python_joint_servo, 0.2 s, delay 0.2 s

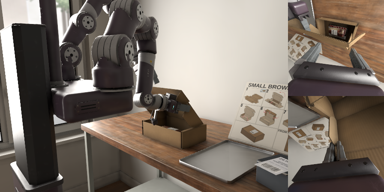R joints -28 38 52 106 35 -87 16, 463 -117 179, 95 -14 -28, 17 98 11, 10. L joints 1 33 -8 125 -125 -30 127, 454 109 267, 19 -40 -90, 10 92 -39, 94. Torso joints 859. Base. Camera -330 -828 411, 61 78 -16, 78 -62 -3
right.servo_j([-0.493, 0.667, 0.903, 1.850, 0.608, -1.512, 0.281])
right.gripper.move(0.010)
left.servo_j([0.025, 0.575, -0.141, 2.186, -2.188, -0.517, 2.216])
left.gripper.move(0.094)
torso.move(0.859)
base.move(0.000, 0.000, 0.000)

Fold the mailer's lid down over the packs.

right.servo_j([-0.496, 0.670, 0.902, 1.846, 0.614, -1.511, 0.278])
right.gripper.move(0.000)
left.servo_j([0.004, 0.778, -0.107, 2.019, -2.208, -0.488, 2.253])
